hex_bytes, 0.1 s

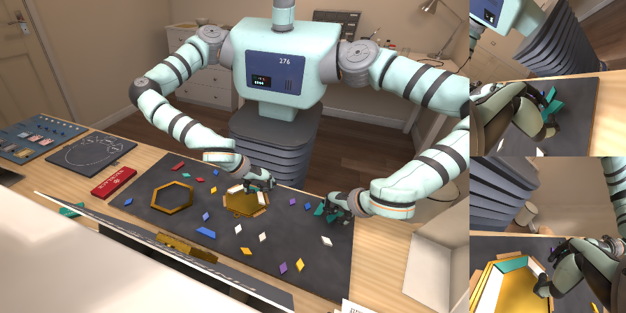R 78 504 514, 10 99 1, 99 -10 11, 15, tips 14 20 90, 14 59 91, 5 37 62. L 266 514 433, -2 100 3, 52 3 -85, 6, tips 15 -25 90, 15 -50 91, 5 -37 53. Base. Camera 543, 1 59 81, 100 -1 0

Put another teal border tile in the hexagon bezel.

7C874978F8228047E9D058008008008008008008008008007467457D57FE8007F5FFF800800800800800800800800800800800800
